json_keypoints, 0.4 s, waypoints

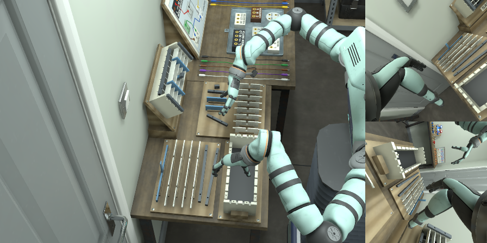R 560 -115 165, 54 15 -83, -11 99 11, 81, tips 13 -10 103, 18 89 104, 3 90 105. L 499 261 269, 0 0 -100, -100 0 0, 81, tips 13 10 103, 18 -89 104, 3 -90 105. Base. Camera 462 1104 1523, 13 -63 -76, -99 -14 -6
{"right": {"points": [494.9, -133.7, 264.4, 565.6, -164.8, 159.7, 554.7, -65.5, 171.1], "thumb": [12.7, -10.4, 103.3], "index": [17.8, 89.0, 104.3], "middle": [3.4, 89.7, 105.3]}, "left": {"points": [499.3, 260.9, 389.4, 448.7, 260.7, 269.5, 549.3, 260.8, 269.3], "thumb": [12.7, 10.3, 103.3], "index": [17.8, -89.0, 104.3], "middle": [3.4, -89.5, 105.2]}, "base": [0.0, 0.0, 0.000]}

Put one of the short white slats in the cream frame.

{"right": {"points": [485.2, -141.6, 249.4, 495.9, -168.7, 122.6, 494.7, -69.9, 141.3], "thumb": [12.6, -10.3, 103.3], "middle": [3.4, 89.6, 105.3]}, "left": {"points": [499.4, 261.3, 389.2, 448.8, 261.0, 269.4, 549.4, 261.1, 269.1]}}
